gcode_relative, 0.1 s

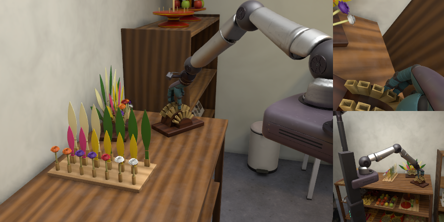R 781 -74 108, 0 0 -100, 99 -12 0, 42, tips 11 20 127, 24 76 127, 3 78 127, -10 40 67, -22 39 59. Base. Camera -320 835 619, 74 -57 -35, -62 -79 -1

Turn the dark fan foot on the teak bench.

G91 G1 X0.0 Y0.0 Z0.0 A0.0 B0.0 C0.0 S26.9
